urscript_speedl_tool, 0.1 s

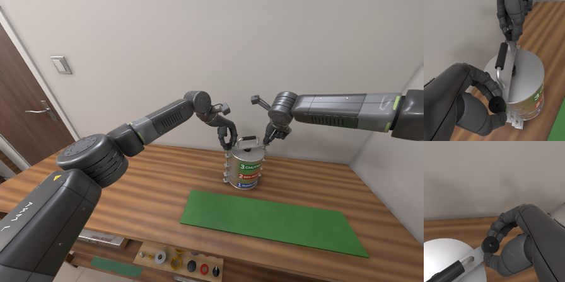R 239 331 512, -17 97 17, 71 0 71, 22, tips 13 29 124, 23 66 125, 6 65 125, -10 41 57, -22 41 52. L 68 331 476, 16 97 -18, -71 -2 -70, 24, tips 15 -27 124, 24 -66 125, 6 -66 126, -10 -41 58, -22 -41 52. Base. Head -1 29. Camera 551, 0 55 84, 100 0 0

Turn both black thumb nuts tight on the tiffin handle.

speedl(in_tool([-0.001, 0.003, -0.001, -0.04, -0.01, 0.20]), a=5) # right
rq_move(236) # right
set_thumb([-0.001, -0.013, 0.006]) # right
set_index([0.006, 0.010, -0.005]) # right
set_middle([0.000, 0.000, 0.000]) # right
set_ring([0.000, 0.000, 0.000]) # right
set_little([0.000, 0.000, 0.000]) # right
speedl(in_tool([0.000, -0.006, 0.000, -0.04, 0.03, 0.20]), a=5) # left
rq_move(231) # left
set_thumb([-0.002, 0.010, 0.001]) # left
set_index([0.000, 0.000, 0.000]) # left
set_middle([0.000, 0.000, 0.000]) # left
set_ring([0.001, 0.002, 0.021]) # left
set_little([-0.001, 0.003, 0.010]) # left
set_base([0.000, 0.000, 0.00])
set_head([0.00, 0.00])
